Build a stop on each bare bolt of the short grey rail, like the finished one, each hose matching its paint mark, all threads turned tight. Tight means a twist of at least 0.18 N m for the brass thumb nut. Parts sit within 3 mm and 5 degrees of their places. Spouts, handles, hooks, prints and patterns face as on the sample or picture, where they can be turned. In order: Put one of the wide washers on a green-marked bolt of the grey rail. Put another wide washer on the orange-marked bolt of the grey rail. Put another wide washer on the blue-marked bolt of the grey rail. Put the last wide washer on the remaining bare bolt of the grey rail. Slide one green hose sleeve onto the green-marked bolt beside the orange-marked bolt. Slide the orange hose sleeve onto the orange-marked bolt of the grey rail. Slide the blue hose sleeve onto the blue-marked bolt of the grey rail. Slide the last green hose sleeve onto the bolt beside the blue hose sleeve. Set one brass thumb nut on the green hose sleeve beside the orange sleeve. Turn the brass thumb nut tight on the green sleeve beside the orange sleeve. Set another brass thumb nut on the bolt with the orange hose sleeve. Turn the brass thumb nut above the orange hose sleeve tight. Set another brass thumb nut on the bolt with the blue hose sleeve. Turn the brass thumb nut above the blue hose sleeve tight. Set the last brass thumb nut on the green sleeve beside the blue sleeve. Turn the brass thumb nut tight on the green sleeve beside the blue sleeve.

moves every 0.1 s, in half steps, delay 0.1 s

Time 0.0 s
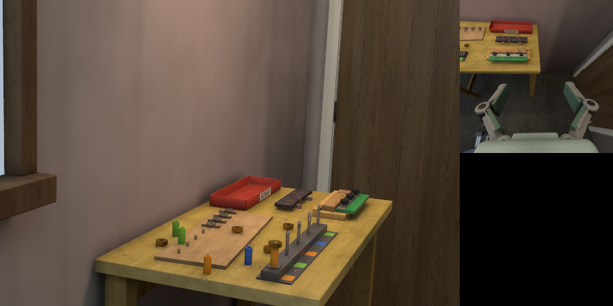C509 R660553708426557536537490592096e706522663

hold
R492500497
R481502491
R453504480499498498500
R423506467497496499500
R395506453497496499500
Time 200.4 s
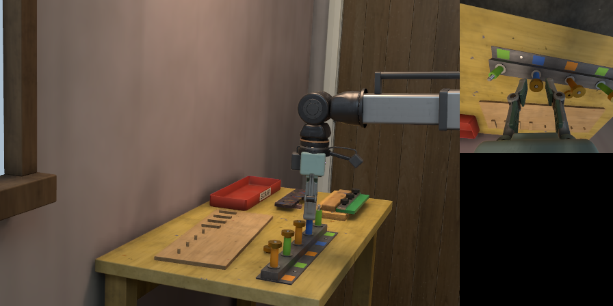C509 R550594620500600500495500400034e573536612

R500500500500346500500
R500500500500346500500
R500500500500346500500
R500500500500346500500
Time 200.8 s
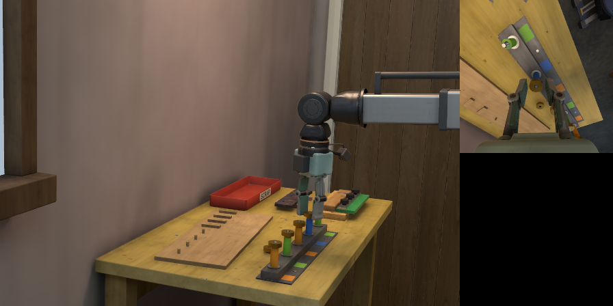C509 R550594620500600500570500429034e573536612

R500500500500346500500
R500500500500344500500
R500500500500344500500
R500500500500344500500
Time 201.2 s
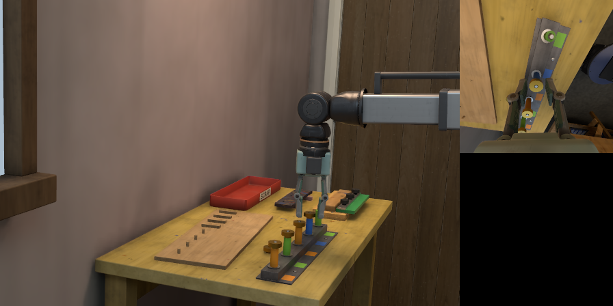C509 R550594621500600500600500503034e573536612

R500500500500354500500
R500500500500392500500
R500500500500442500479
R500500500500518500500
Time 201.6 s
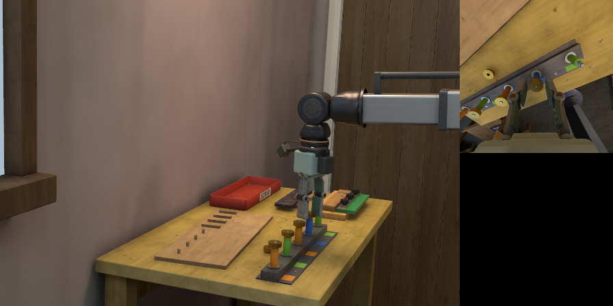C509 R550594620500600500574500567034e573536612

R500500500500580500500
R500500500500626500500
R500500500500644500500
R500500500500652500500
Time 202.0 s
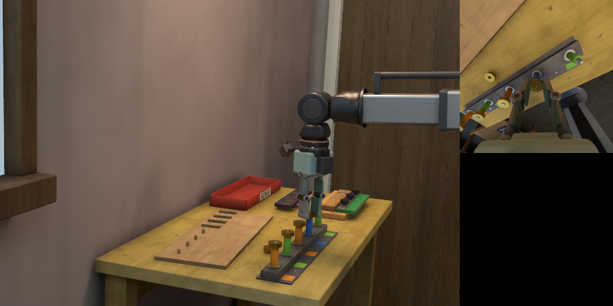C509 R550594620500600500579500562024e573536612

R500500500500654500500
R500500500500656500500
R500500500500656500500
R500500500500654500500
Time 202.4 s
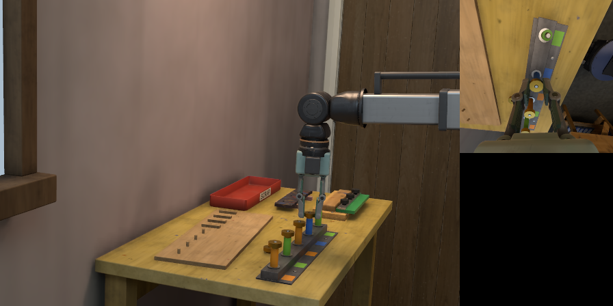C509 R550594620500600500597500476023e573536612

R500500500500654500500
R500500500500654500500
R500500500500656500500
R500500500500656500500
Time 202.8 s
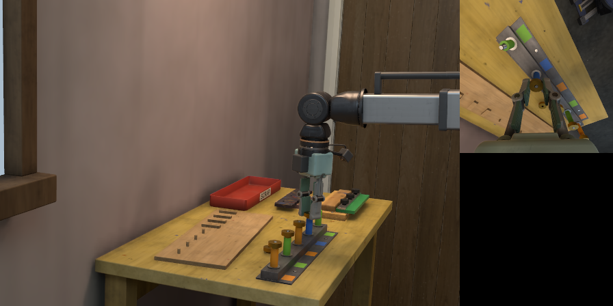C509 R550594621500600500548500412023e573536612

R500500500500656500500
R500500500500654500500
R500500500500654500500
R500500500500654500500
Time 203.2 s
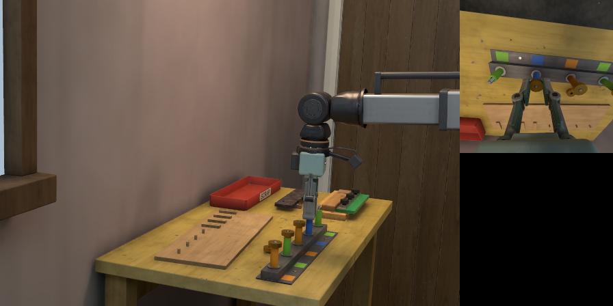C509 R550594621500600500468500405023e573536612

R500500500500656500500
R500500500500656500500
R500500500500656500500
R500500500500654500500
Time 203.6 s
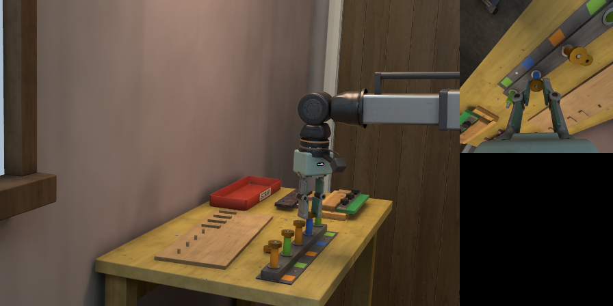C509 R550594621500600500409500459023e573536612

R500500500500654500500
R500500500500654500500
R500500500500656500500
R500500500500656500500
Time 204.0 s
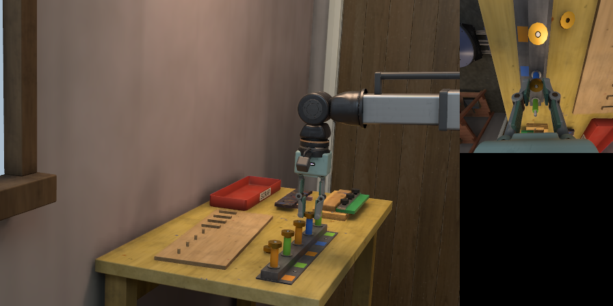C509 R550594621500600500405500530023e573536612

R500500500500656500500
R500500500500656500500
R500500500500490500500
hold
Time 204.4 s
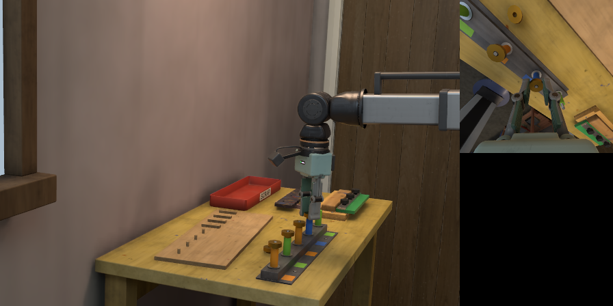C509 R550594621500600500465500594023e573536612

hold
hold
R500500500500476500500
hold
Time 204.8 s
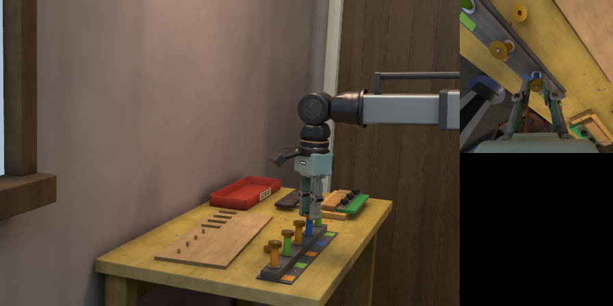C509 R550595621500600500447500585023e573536612

R500500500500506500500
R500500500500520500500
R500500500500524500500
R500500500500522500500
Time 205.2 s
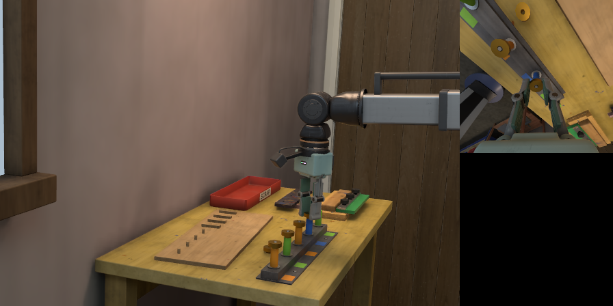C509 R550595621500600500446500584023e573536612

hold
hold
hold
hold
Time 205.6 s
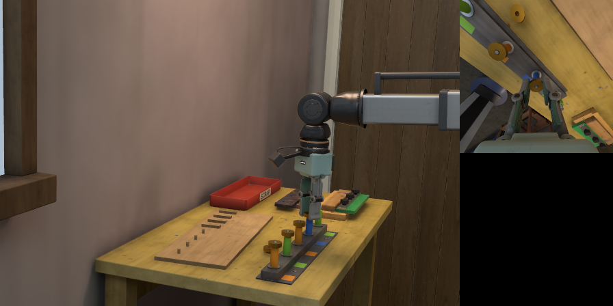C509 R550595621500600500453500588023e573536612

R500500500500504500518
hold
hold
hold
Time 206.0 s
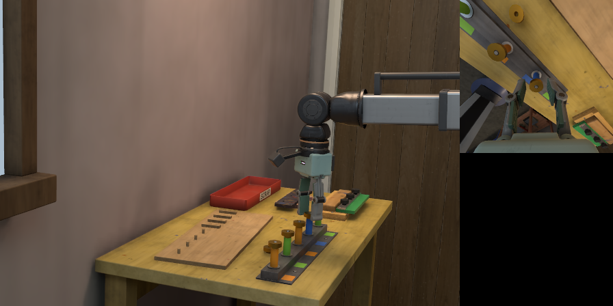C509 R550595621500600500454500589041e573536612

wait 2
R499488498
R496474495
R480462480500502500500
R459458464
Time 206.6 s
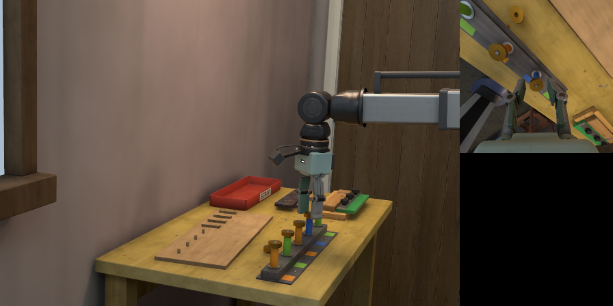C509 R550593620500600500455500589041e573535611

R432466438500504500500
R413478421500506500500
R408504414500506500500
R414528418500506500500
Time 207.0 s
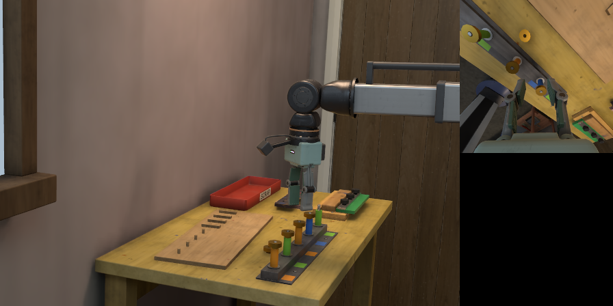C509 R544588615500600500456500590041e565530605

R433558436
R452578454500504500500
R472578473
R485566487
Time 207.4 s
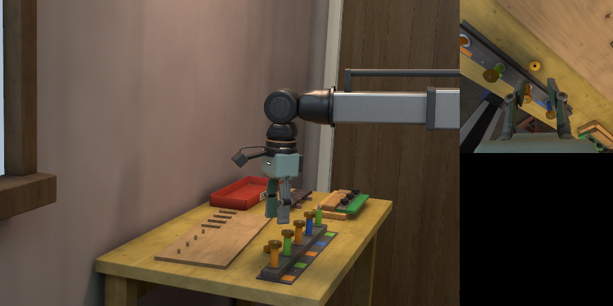C509 R531592603500600501458500591041e554536596

R493544494
R497526499
hold
hold
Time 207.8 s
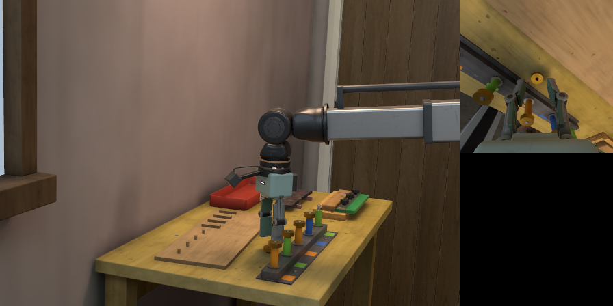C509 R528603600500600501459500591041e552543594

hold
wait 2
R500508500
R498518501498502501500
R498526501
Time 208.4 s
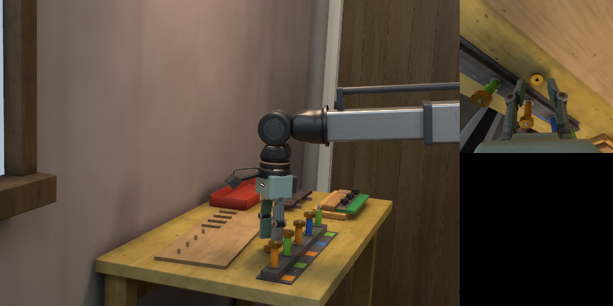C509 R528603600500600501459500591041e552544594

R498528501
R498522501
R500516500
hold
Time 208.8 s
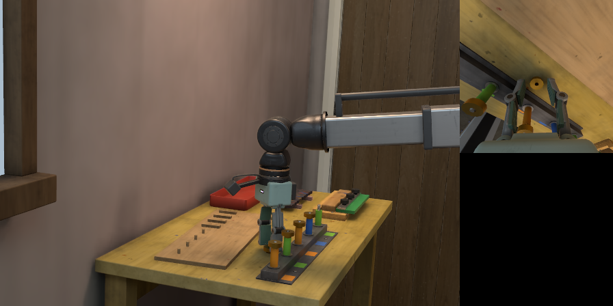C509 R528607600500600500460500592041e552547595

hold
hold
R500500500500500500472
hold
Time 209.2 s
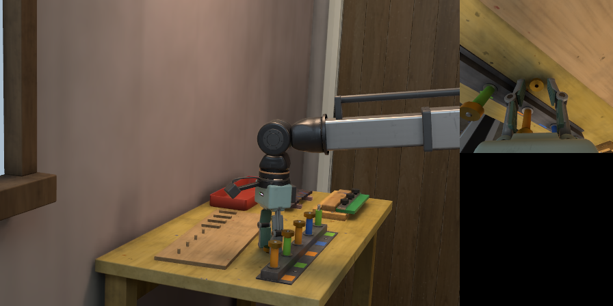C509 R528608600500600500460500592041e552548595

hold
hold
hold
hold
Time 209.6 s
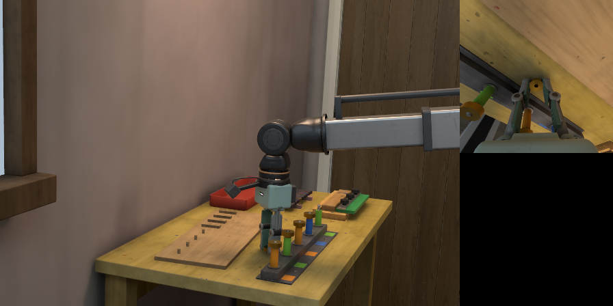C509 R528608600500600500460500592023e552548595

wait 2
R500488500
R501474502
R504444505500498500500
R509418511500494500500
R518400525500486500500
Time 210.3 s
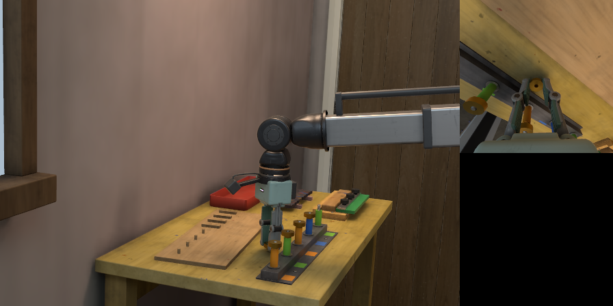C509 R528605600500600500460500592023e552545595

R529396540500476500500
R542410558500466500500
R552426571500458500500
R561448580502454499500
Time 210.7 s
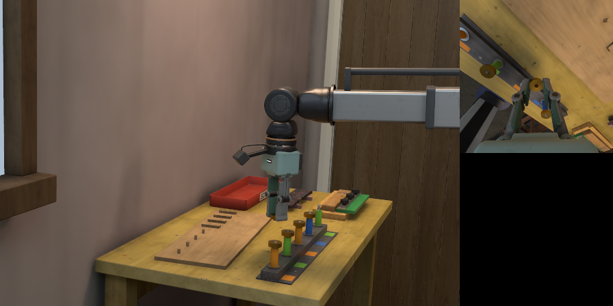C509 R532590605500600500451500587023e556532599

R563466586502452499500
R564480587502450499500
R564490587500450500500
R566498587500450500500
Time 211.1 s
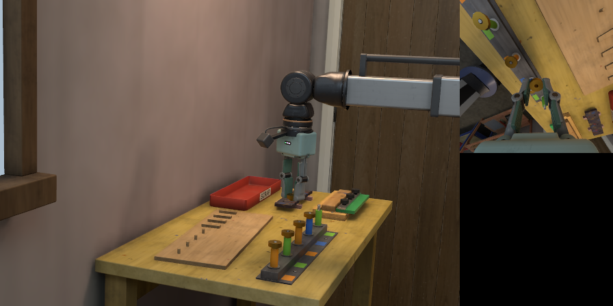C509 R541583618500600500430500572023e565526610

R565504585500450500500
R561512582500452500500
R557520577502456499500
R545526561502466499500
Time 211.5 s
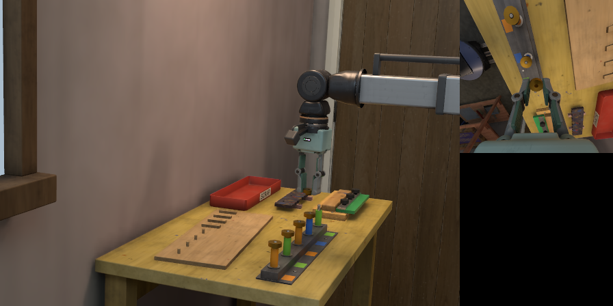C509 R551583632500600500414500551023e574526621

R530528541502476499500
R517524523500486500500
R507518510
hold
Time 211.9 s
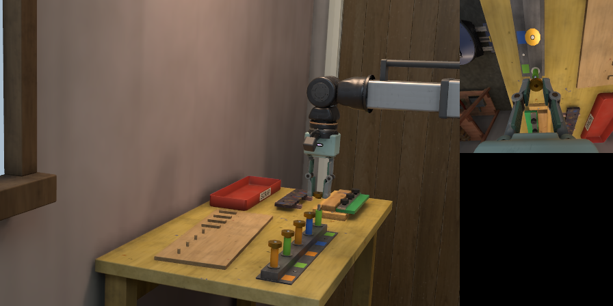C509 R557587639500600500407500537023e579530628

hold
hold
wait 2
R500506500
R502514499
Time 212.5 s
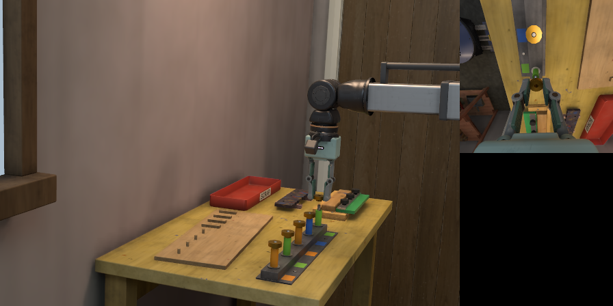C509 R557589640500600500406500535023e579531629

R502520499
R502522499
R500520500
R500516500
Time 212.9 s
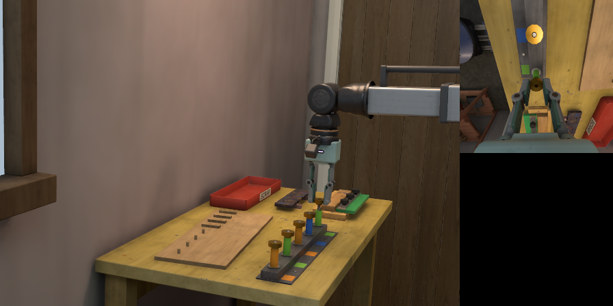C509 R557591640500600500406500535023e580533629

hold
R500506500
hold
hold
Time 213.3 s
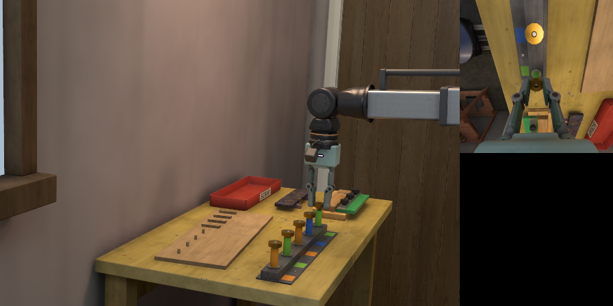C509 R557593640500600500407500535023e580535629

R500502500500506500500
R500502500500518500500
R500502500500550500500
R500502500500586500500
R500502500500612500500
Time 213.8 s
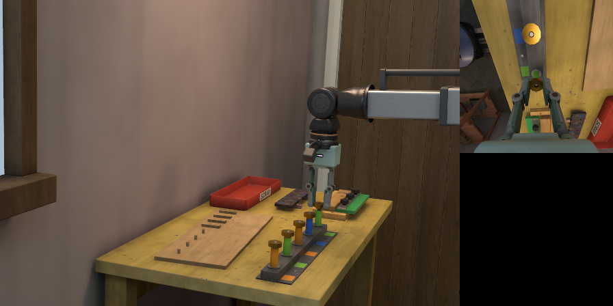C509 R557593640500600500408500540023e580535629

R500502500500626500500
R500502500500630500500
R500502500500632500500
R500502500500632500500
